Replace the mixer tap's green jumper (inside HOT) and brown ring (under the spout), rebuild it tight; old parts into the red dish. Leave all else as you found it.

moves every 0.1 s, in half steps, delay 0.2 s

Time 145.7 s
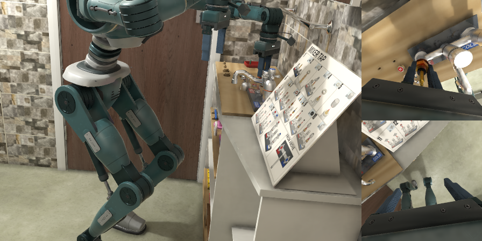C522 R529556526500600500458500409110e481523473 L585587599500600500425500433028e559535669

L500500500500610500500
L500500500500610500500
L500500500500610500500e500492503
L500500500499602498500
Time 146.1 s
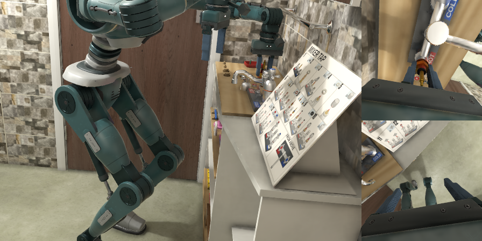C522 R529556526500600500458500409110e481523473 L585588598499600500400499509028e559535669

L500500500499564498500
L501500502500524500500
hold
hold
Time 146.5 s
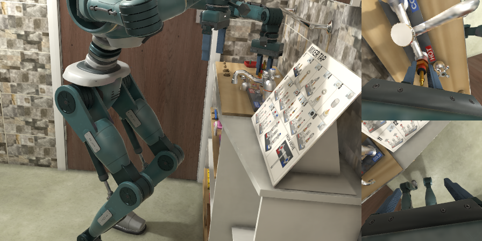C522 R529556526500600500458500409110e481523473 L585588599499600500422500562028e559534670

L500500500500456500514
L500500500500412500513
L500500500500396500500e500500500
L500500500500396500500
